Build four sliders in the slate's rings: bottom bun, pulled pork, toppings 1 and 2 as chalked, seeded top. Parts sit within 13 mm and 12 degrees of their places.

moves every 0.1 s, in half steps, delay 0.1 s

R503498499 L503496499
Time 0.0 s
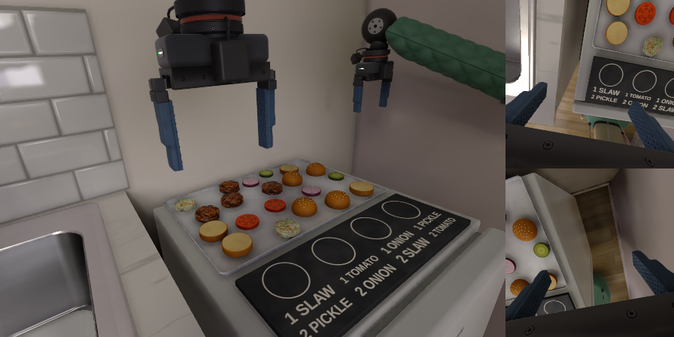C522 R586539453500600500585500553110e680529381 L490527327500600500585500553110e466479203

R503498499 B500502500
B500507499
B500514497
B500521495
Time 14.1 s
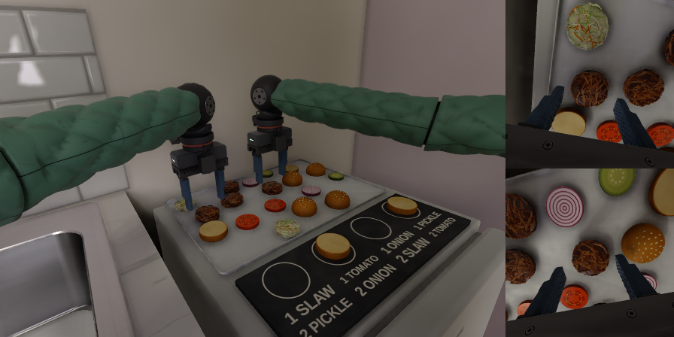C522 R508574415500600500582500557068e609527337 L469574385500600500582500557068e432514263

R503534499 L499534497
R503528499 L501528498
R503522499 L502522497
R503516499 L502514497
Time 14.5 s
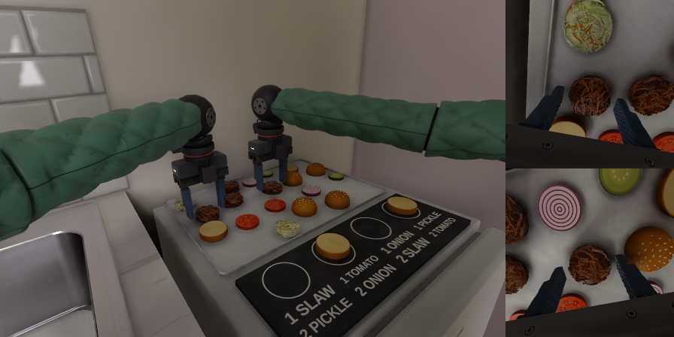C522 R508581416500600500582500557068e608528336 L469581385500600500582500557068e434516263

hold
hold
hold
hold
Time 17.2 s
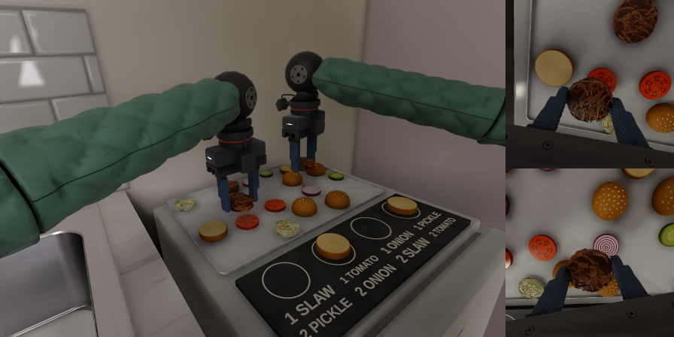C522 R533563403500600501567499574056e641529334 L494570370500600501582500557056e435521258

R601512448498480499500 L588498447e528522502
R600518447498478499500 L585500447
R600520447500478500500 L584502449
R600524447500478500500 L585506447
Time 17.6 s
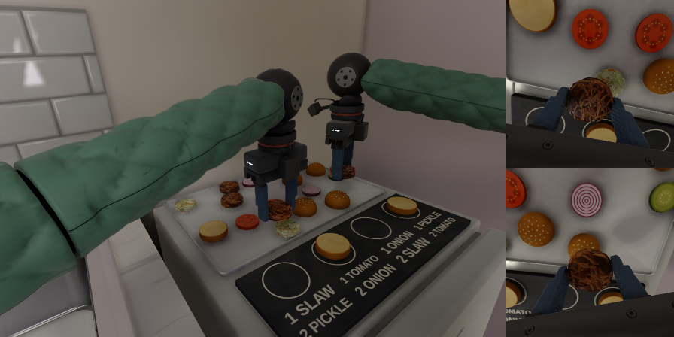C522 R554566393500600501555499584056e664529326 L512570360500600501582500557056e441527256

R591524453498480499500 L576510453
R584526456498480499500 L567514456
R568524462500478500500 L553518466
R552522470500480500500 L539518476
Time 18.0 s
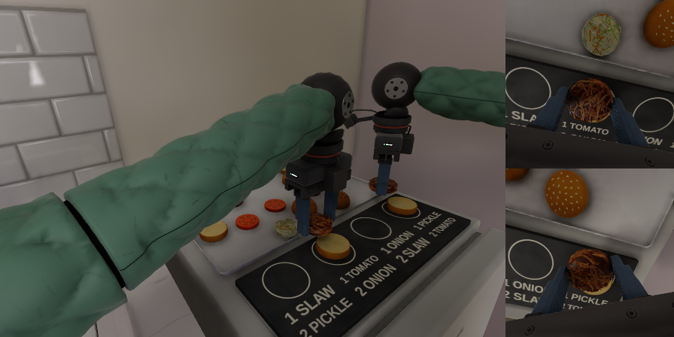C522 R573572384500600500542500591056e683525319 L528573351500600500582500557056e447532255

R529520483498488499500 L520518485
R511518491 L505516493
R503510495 L498508499
L498502499
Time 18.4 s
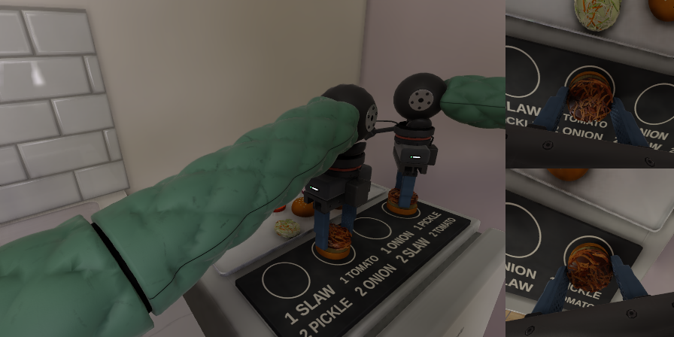C522 R578577381500600500535500594056e687524317 L532576349500600500582500557056e449534254

Le500494510
R499496497
hold
hold
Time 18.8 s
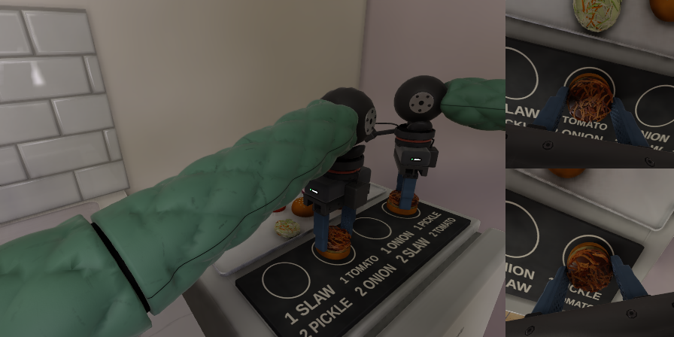C522 R578577381500600500535500594056e687524317 L532577349500600500582500557056e448533254

hold
R497496498 L498496496
L496496495
R498496496
hold
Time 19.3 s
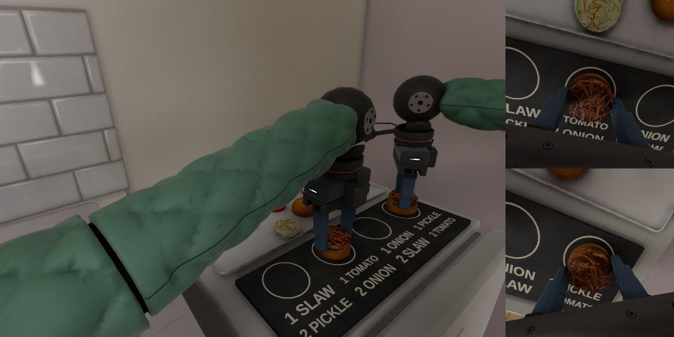C522 R578577381500600500535500594056e687524317 L531577349500600500582500557056e448533254

hold
hold
R499496497500500500510 L498498499500500500509
hold
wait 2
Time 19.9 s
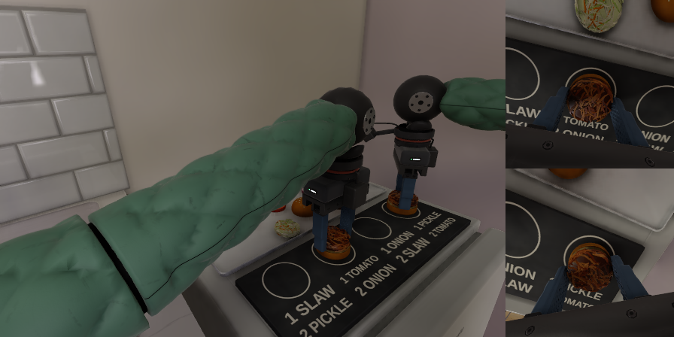C522 R578577381500600500535500594066e687524317 L531577349500600500582500557065e448533254

R499484497502494501500 L499486497
R499462497502486501500 L499468497
R493446514500478500500 L488456506
R478442543500476500500 L466456521
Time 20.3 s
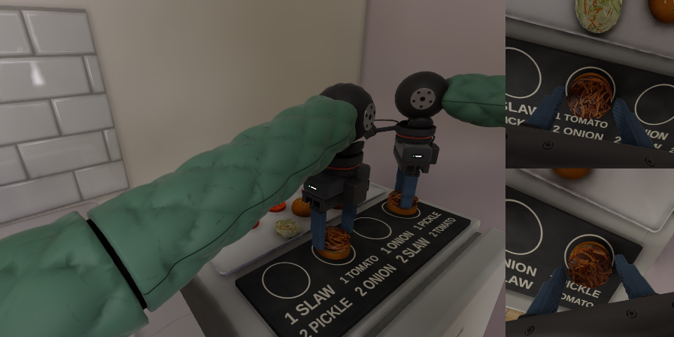C522 R578572381500600500529500596066e688521320 L531573349500600500582500557065e447532255

R466454574500476500500 L443468536
R458470592500476500500 L427480549
R456486599501476498500 L422492553e476468520
R455492600501476498500 L418498555e476468520
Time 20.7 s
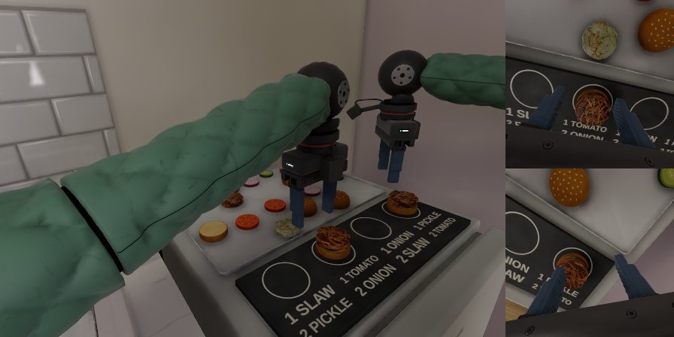C522 R571565397500600500512500599066e676518331 L519568357500600500582500557065e442527258

R459498598500476500500 L419500554e481472521
R458504600502474501500 L419504554e486474520
R460514596502474501500 L423508551e492476522
R462522590503476499500 L429514546e497480522
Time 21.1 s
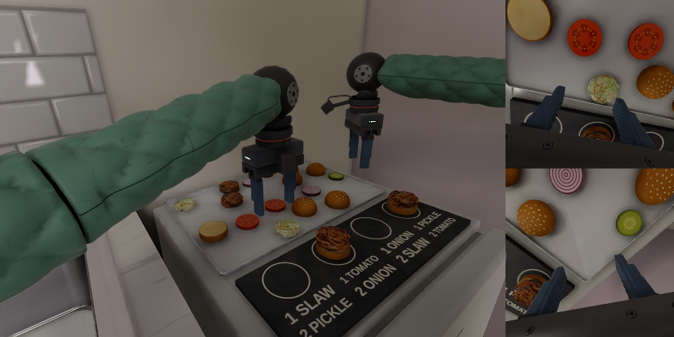C522 R562566418500600499494501600066e661514342 L503569369500600500582500557065e438521261

R468532570503476499500 L442520538e501486520
R478536546503476499500 L460522526
R491528520502482501500 L479516512
hold
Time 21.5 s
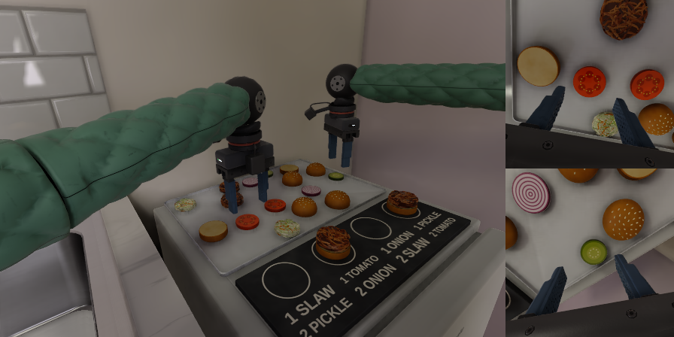C522 R557573431501600500477500597066e651513346 L492574377500600500582500557065e437520262

hold
R501496496 L499496497
hold
R498498499500498500487
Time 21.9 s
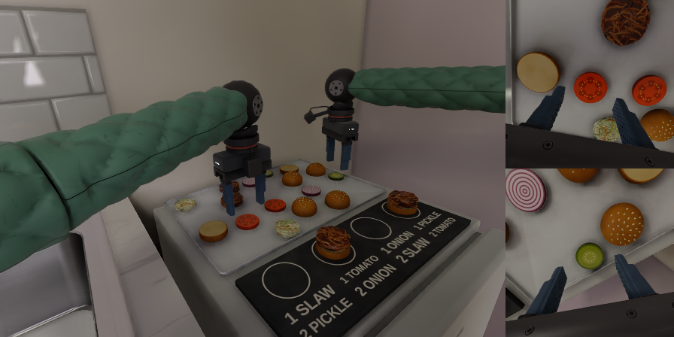C522 R557574432500600500475500597066e652513346 L492574377500600500582500557065e437520262

hold
hold
hold
hold
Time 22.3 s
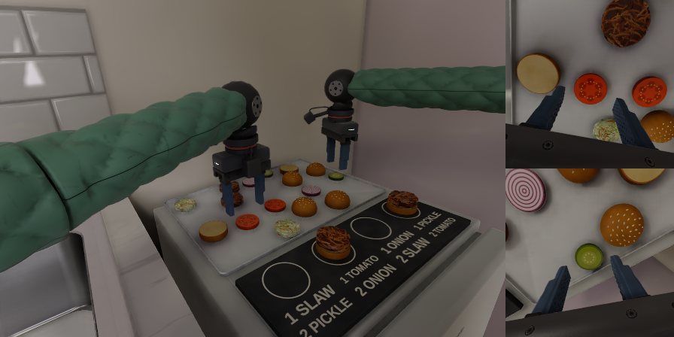C522 R557574432500600500474500597053e652513346 L492574377500600500582500557065e437520262

hold
R498506496 L499506497
R498522496 L499522497
R498534496 L499534497
R499534497 L499534497
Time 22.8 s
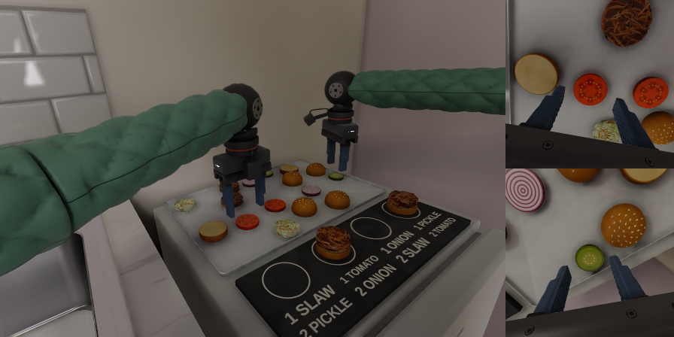C522 R557577432500600500474500597053e650514346 L492577377500600500582500557065e438521262

R499528497 L499528497
R501522498 L498520496
R499512497 L498512496
hold
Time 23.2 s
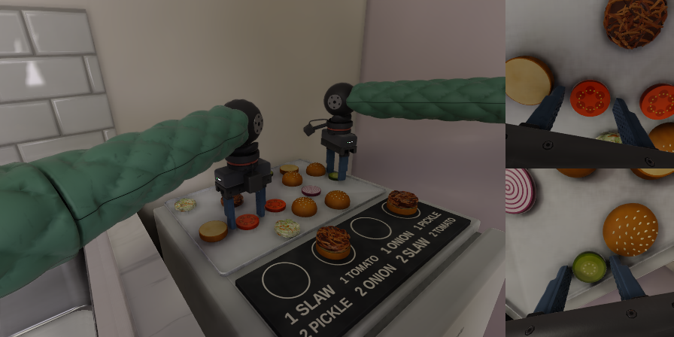C522 R557583432500600500474500597053e649515345 L492583377500600500582500557065e440523261

hold
hold
R499496497501502498489 L499498497500500500486
hold
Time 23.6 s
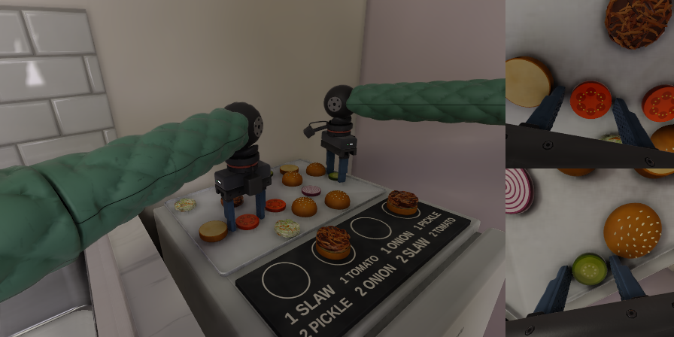C522 R557584432500600500475500597053e649515345 L492584377500600500582500557065e440523261

R499496497500500500500
L499496497
hold
hold
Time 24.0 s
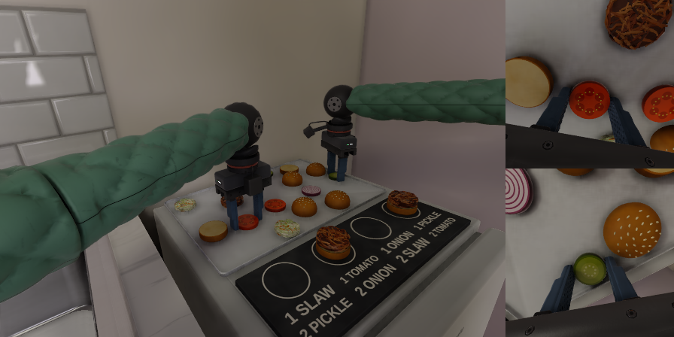C522 R557584432500600500475500597042e649515345 L492584377500600500582500557052e440523261

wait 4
R504476488 L508478491
R509456472500502500500 L520460482500502500500
R524446441500514500500 L543448466500510500500
R534452412500526500500 L562452453500520500500e499496504
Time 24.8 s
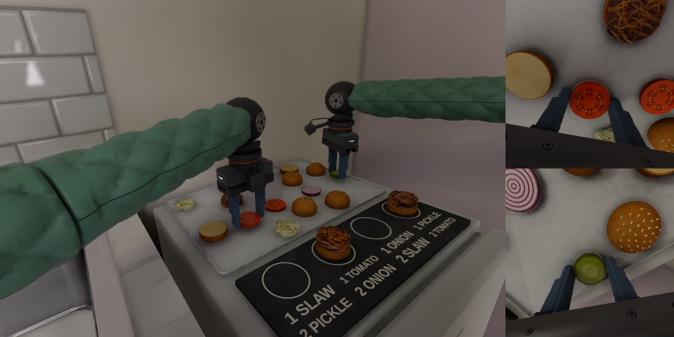C522 R558579429500600500476500597042e655515343 L494579375500600500583500556052e439522260

R543458396500534500500 L580458441500526500500e504500505
R542466393500534500500 L584468439500528500500e508504506
R545474390498534499500 L586478438498528499500e517510504
R543480391498534499500 L583484440498526499500e518510505
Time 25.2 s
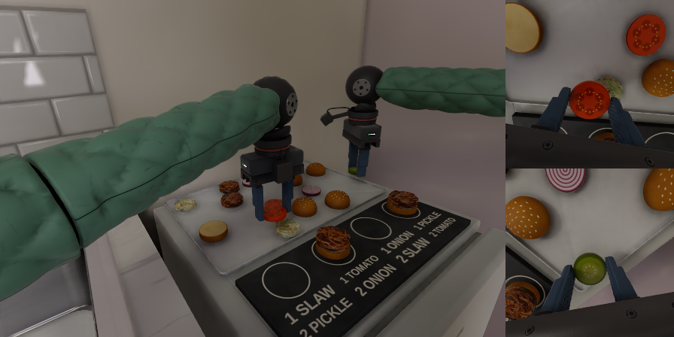C522 R567571408500600501498499600042e672518333 L511571363499600501592500540052e439523259

R542484393498536499500 L580490441498528499500e520508506
R538492400500536500500 L571494447500528500500e517508507
R532500418500534500500 L557498457500526500500e516506509
R524510434497532501500 L546504466500524500500e513504509
